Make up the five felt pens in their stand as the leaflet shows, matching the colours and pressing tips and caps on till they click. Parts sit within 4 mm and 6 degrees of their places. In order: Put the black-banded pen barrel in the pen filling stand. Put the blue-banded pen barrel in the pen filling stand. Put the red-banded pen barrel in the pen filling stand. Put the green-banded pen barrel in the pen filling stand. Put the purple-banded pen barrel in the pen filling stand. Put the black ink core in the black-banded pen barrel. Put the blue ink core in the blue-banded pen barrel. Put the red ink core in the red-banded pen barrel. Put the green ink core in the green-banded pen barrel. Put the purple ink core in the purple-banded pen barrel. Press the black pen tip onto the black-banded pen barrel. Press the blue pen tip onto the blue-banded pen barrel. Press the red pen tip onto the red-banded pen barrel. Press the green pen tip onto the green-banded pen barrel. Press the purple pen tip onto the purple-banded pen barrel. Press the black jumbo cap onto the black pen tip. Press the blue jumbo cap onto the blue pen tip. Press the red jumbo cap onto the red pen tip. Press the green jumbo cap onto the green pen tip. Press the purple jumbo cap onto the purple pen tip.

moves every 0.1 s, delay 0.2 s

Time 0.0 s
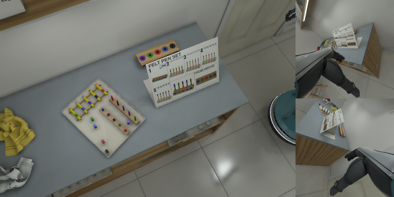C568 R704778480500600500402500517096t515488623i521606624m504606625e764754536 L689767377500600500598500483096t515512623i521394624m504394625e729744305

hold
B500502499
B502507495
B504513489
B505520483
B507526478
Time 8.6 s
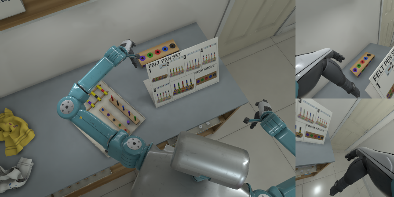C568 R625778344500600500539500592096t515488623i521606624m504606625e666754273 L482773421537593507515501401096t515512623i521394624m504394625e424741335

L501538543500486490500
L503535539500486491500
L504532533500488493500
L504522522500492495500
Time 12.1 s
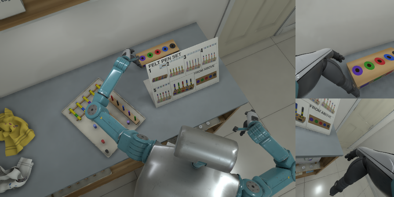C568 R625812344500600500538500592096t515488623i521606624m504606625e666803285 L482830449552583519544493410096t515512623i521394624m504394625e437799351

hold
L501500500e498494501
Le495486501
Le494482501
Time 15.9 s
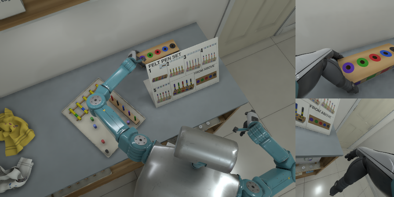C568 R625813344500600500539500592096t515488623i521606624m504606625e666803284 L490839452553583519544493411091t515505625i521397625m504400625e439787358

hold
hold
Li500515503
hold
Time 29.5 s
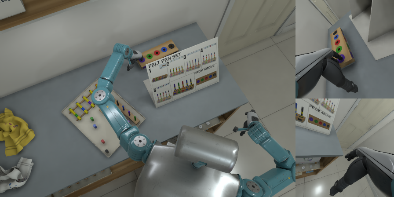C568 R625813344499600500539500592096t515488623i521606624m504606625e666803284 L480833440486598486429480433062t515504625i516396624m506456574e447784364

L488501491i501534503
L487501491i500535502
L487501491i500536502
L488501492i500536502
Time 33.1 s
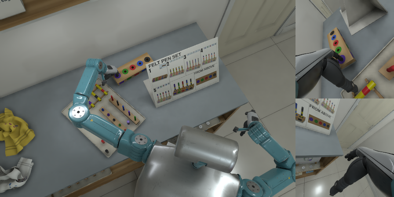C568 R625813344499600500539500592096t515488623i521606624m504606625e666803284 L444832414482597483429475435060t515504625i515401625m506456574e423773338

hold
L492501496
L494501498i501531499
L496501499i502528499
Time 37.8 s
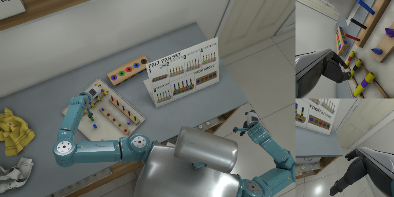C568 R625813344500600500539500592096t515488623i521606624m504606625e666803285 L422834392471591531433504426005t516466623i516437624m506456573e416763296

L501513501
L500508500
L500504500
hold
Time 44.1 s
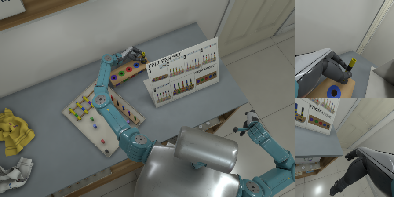C568 R625813344500600500539500592096t515488623i521606624m504606625e666803284 L492825448589543486484501401003t517466624i516442626m506455563e446794361

L500507500t500498499i500503499e504506501
L500504500t500501500i500499500e502503500
Lt500501500i500498500e501501500
Lt500501500i500498500
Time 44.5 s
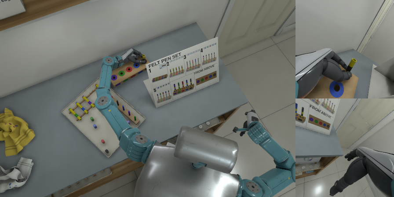C568 R625813344500600500539500592096t515488623i521606624m504606625e666803284 L492831448589543486484500401004t517467624i516442626m506455563e448798361

Lt500502500i500498500
L499499500t500506500i499493500m500500502
L495497501500500501500t499505500i499494500m500499504
L488494501501501502500t499502500m500501507
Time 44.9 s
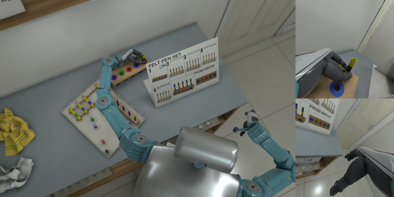C568 R625813344500600500539500592096t515488623i521606624m504606625e666803284 L492831448589543486484500401007t516469624i516439626m506455563e449798361

L479489500503502506500m500501504
L470485498505503510500m500502505
L463483491507504513500i500501499m500501504
L460484484508505515500m500501504
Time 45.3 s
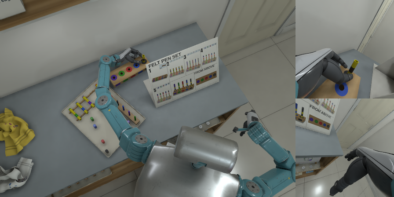C568 R625813344500600500539500592096t515488623i521606624m504606625e666803284 L487829448587547486483501401013t516473624i515433626m506456569e448796362

L459485478508505516500m500500502
L461485475508505516500m500500502
L462487472508505516500
L463489470508505516500
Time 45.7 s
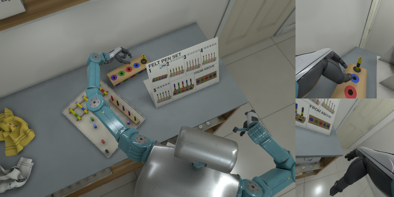C568 R625813344500600500539500592096t515488623i521606624m504606625e666803284 L470823442574566487476508403012t516472624i516434625m507457573e438789356

L465491467508505516500
L466492466508506516500
L467494465508506516500
L468495465508505516500e487464464
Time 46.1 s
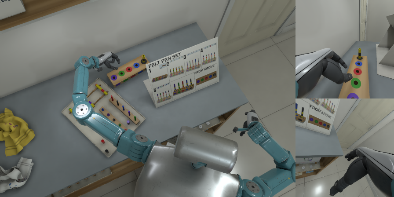C568 R625813344499600500539500592096t515488623i521606624m504606625e666803284 L453818430555583492467513407012t516472624i516434625m507457574e425777342

L468496463508505516500e489472462
L468498462508505516500e490482459
L469500462508505516500e491491458
L470501462508505516500e494493456
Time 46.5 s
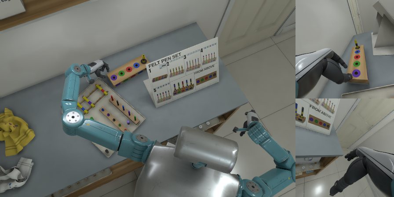C568 R625813344499600500539500592096t515488623i521606624m504606625e666803284 L439817415533594499456515411012t516472624i516434625m507457574e419761326

L470503461508505516500e497492458
L471505461507505516500
L471508461507505516500
L472511461508506516500
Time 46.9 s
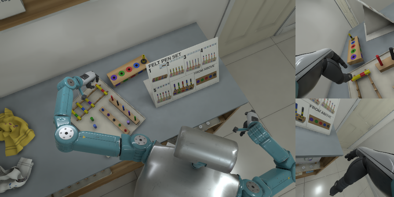C568 R625813344499600500539500592096t515488623i521606624m504606625e666804284 L425817399510599510447514416012t516472624i516434625m507457574e417757307

L474515462508506516500
L476520464508505516500
L482525472507504514500
L488527481505503511500
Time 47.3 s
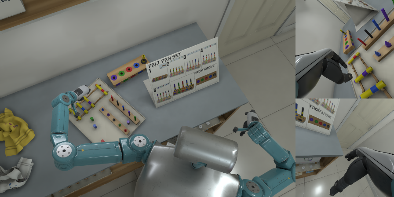C568 R625813344499600500539500592096t515488623i521606624m504606625e666804284 L412822382488597522438510422012t516472624i516434625m507457574e418758289

L494521490503502508500
L498512496502501504500
L500506499501501502500
hold
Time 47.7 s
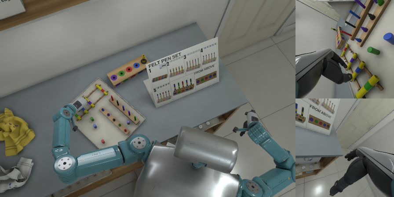C568 R625813344500600500539500592096t515488623i521606624m504606625e666804284 L406832374473591531433505426012t516472624i516434625m507457574e420763279

L500501500
hold
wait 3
L501507501
L501515501
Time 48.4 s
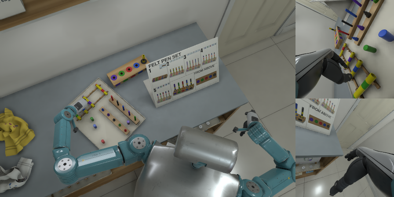C568 R625813344500600500539500592096t515488623i521606624m504606625e666804285 L406834373471590532432504427012t516472624i516434625m507457574e420764279

L500517501e498505505
L500514500
L500509499
L500505500
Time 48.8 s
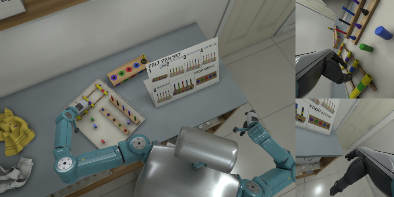C568 R625813344500600500539500592096t515488623i521606624m504606625e666804285 L406838374471590532432504427012t516472624i516434625m507457574e419766280

hold
L500500500
Lt500497500i500501500
Lt500495500i500503500
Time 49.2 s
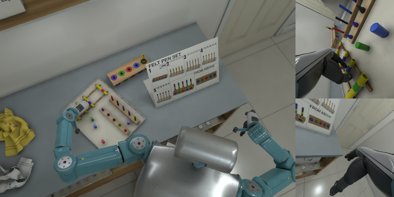C568 R625813344500600500539500592096t515488623i521606624m504606625e666804285 L406841374471590532432504427012t516472624i516434625m507457574e419767281

hold
Lt500495500i500503500
Lt500496500i500503500
Lt499498500i500503500
Lt499501500i500504501
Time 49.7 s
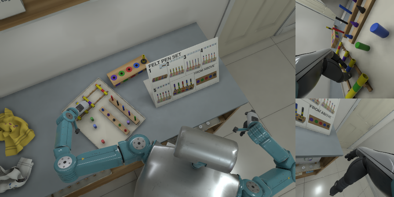C568 R625813344500600500539500592096t515488623i521606624m504606625e666804285 L406841374471590532432504427006t516468624i516437625m507457574e419767281

Li500504500
Lt500497499i500501499
Lt501493498i501503498m500500499
Lt501488497i501506498m500500497
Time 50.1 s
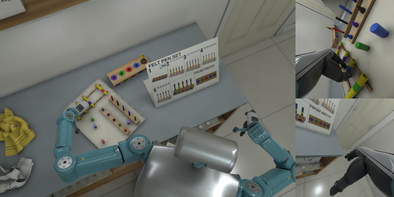C568 R625813344500600500539500592096t515488623i521606624m504606625e666804285 L406841374471590532432504427004t515468625i516440626m507457574e419767281

Li501508498
L500499500m500500497
L500494501499500499500m500500497
L501487501499499498500m500500497
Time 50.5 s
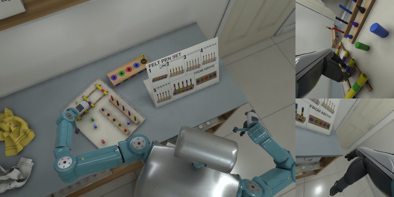C568 R625813344500600500539500592096t515488623i521606624m504606625e666804285 L406841374471590532432504427002t515465624i516440625m507457572e419767281

L504479504497498495500m500500497
L508472508495497490500m500500497
L514469516493496486500
L521469523492496484500m500500497
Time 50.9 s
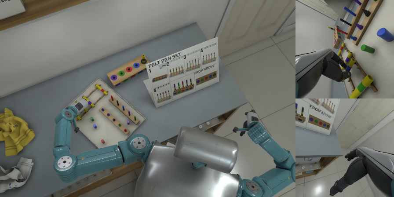C568 R625813344500600500539500592096t515488623i521606624m504606625e666804285 L407836374474592529433505426002t515465624i516440625m507457569e419764281

L526473527492495484500
L528477528492495484500m500500497
L529480529492495484500
L530483530492496483500
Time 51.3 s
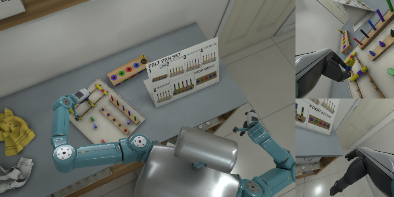C568 R625813344500600500539500592096t515488623i521606624m504606625e666804285 L416823383494598518440511421002t515465624i516440625m507456566e418758291

L531485530492496483500m500499499e497508532
L531487531492495484500
L531488531492495484500
L532490531492495484500
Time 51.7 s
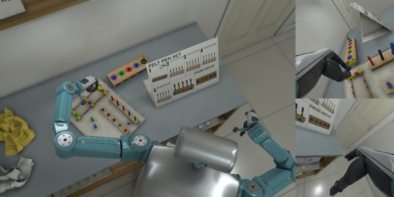C568 R625813344500600500539500592096t515488623i521606624m504606625e666803285 L429816395517598506448514415002t515465624i516440625m507456564e417758304

L532492531492495484500
L532494531492495484500
L532495531493495484500
L533497531493495484500
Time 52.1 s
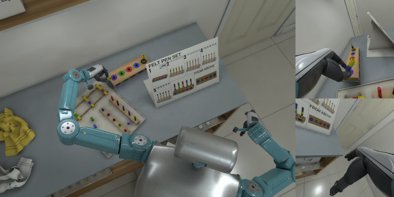C568 R625813344500600500539500592096t515488623i521606624m504606625e666803284 L444811408540592496458514410002t515465624i516440625m507456563e417762319

L533499531492495484500
L533501532492495484500
L533504532492495484500
L533507531492495483500
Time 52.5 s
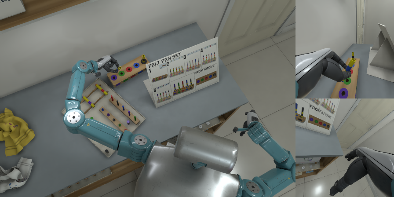C568 R625813344500600500539500592096t515488623i521606624m504606625e666803284 L458809421561578489468512406002t515465624i516440625m507456563e421770333

L532512530492495484500
L530517528493494484500
L524522522494495486500e520526520
L516525515494496488500e518528514
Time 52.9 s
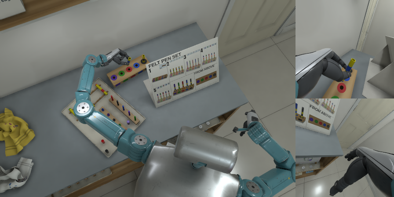C568 R625813344500600500539500592096t515488623i521606624m504606625e666803284 L473811434579560485477507403002t515465624i516440625m507456563e429779347

L508521507496497492500e511521506
L502512503498498496500e505512502
L500505500e502506500
L500503500
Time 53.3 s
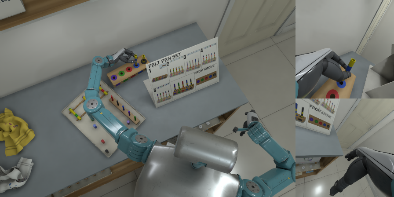C568 R625813344500600500539500592096t515488623i521606624m504606625e666804284 L481820441589543486483502401002t515465624i516440625m507456563e436790354

hold
hold
hold
hold
